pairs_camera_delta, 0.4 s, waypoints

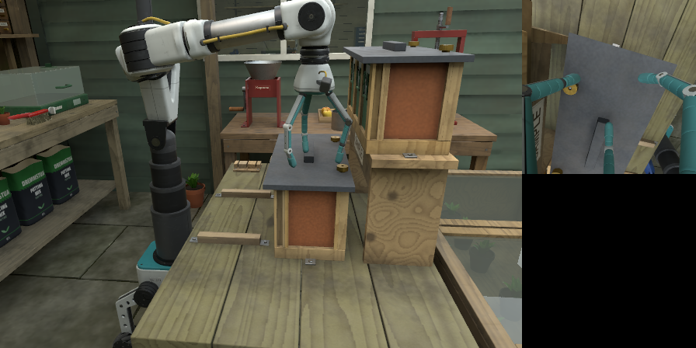R 117 -41 844, 3 93 37, -93 -11 35, 103, tips 0 -57 199, 50 29 199, -50 29 199. Base. Camera 500, -2 -93 -36

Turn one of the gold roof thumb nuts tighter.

position x=+14 y=+0 z=+4 rotation rx=+1.0 ry=+12.5 rz=+0.8 grip=-38 thumb thumb_x=+0 thumb_y=+20 thumb_z=+0 index index_x=-17 index_y=-10 index_z=+0 middle middle_x=+18 middle_y=-10 middle_z=+0
